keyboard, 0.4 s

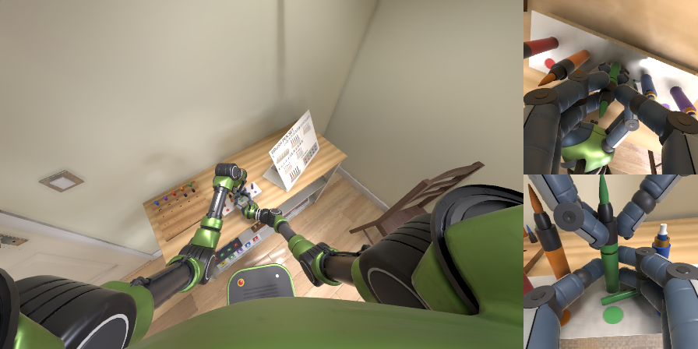R -125 874 427, -59 10 80, 81 0 59, 8, tips 0 -13 145, 12 12 145, -12 12 145. L -124 830 432, -11 99 -9, 63 14 77, 6, tips 0 12 144, 12 -10 146, -12 -12 146. Base. Camera 939, 0 84 54, 100 0 0

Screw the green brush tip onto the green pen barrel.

R> x8 L> d1 s2 k1 e48 x6 thumb 0 -4 -1 index 0 5 -2 middle 0 3 0
